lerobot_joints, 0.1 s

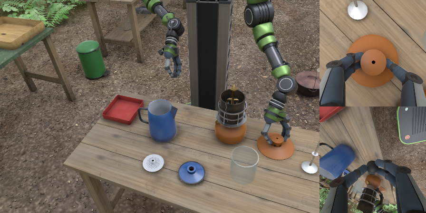R joints -50 -34 111 -62 -51 -78, 322 -82 174, 37 21 -91, -91 29 -30, 18, tips 0 -20 144, 12 14 146, -12 15 146. L joints 35 11 50 55 -51 50, 522 445 44, 34 25 -91, 60 -80 0, 45, tips 0 34 145, 12 -28 146, -12 -29 147. Torso joints 821. Base. Camera 1415 343 1002, -67 -33 -66, -35 93 -11
{"right_j1.pos": -50.1, "right_j2.pos": -33.8, "right_j3.pos": 110.5, "right_j4.pos": -61.8, "right_j5.pos": -50.6, "right_j6.pos": -77.7, "right_grip.pos": 14, "right_thumb_x.pos": 0.0, "right_thumb_y.pos": -20.4, "right_thumb_z.pos": 144.3, "right_index_x.pos": 11.5, "right_index_y.pos": 13.8, "right_index_z.pos": 146.1, "right_middle_x.pos": -11.5, "right_middle_y.pos": 15.5, "right_middle_z.pos": 146.0, "left_j1.pos": 34.7, "left_j2.pos": 11.4, "left_j3.pos": 50.2, "left_j4.pos": 54.6, "left_j5.pos": -50.6, "left_j6.pos": 50.4, "left_grip.pos": 36, "left_thumb_x.pos": 0.0, "left_thumb_y.pos": 34.1, "left_thumb_z.pos": 144.7, "left_index_x.pos": 11.5, "left_index_y.pos": -27.8, "left_index_z.pos": 146.4, "left_middle_x.pos": -11.5, "left_middle_y.pos": -28.9, "left_middle_z.pos": 146.6, "t1.pos": 821.1, "forward.pos": 0.0, "left.pos": 0.0, "turn_left.pos": 0.0}

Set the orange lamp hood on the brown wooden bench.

{"right_j1.pos": -50.1, "right_j2.pos": -33.8, "right_j3.pos": 110.6, "right_j4.pos": -61.8, "right_j5.pos": -50.6, "right_j6.pos": -77.7, "right_grip.pos": 2, "right_thumb_x.pos": 0.0, "right_thumb_y.pos": -4.8, "right_thumb_z.pos": 139.0, "right_index_x.pos": 11.5, "right_index_y.pos": 4.6, "right_index_z.pos": 142.9, "right_middle_x.pos": -11.5, "right_middle_y.pos": -0.4, "right_middle_z.pos": 139.1, "left_j1.pos": 34.8, "left_j2.pos": 11.0, "left_j3.pos": 50.9, "left_j4.pos": 54.7, "left_j5.pos": -51.0, "left_j6.pos": 50.6, "left_grip.pos": 37, "left_thumb_x.pos": 0.0, "left_thumb_y.pos": 34.9, "left_thumb_z.pos": 144.7, "left_index_x.pos": 11.5, "left_index_y.pos": -28.8, "left_index_z.pos": 146.4, "left_middle_x.pos": -11.5, "left_middle_y.pos": -29.9, "left_middle_z.pos": 146.7, "t1.pos": 821.0, "forward.pos": 0.0, "left.pos": 0.0, "turn_left.pos": 0.0}
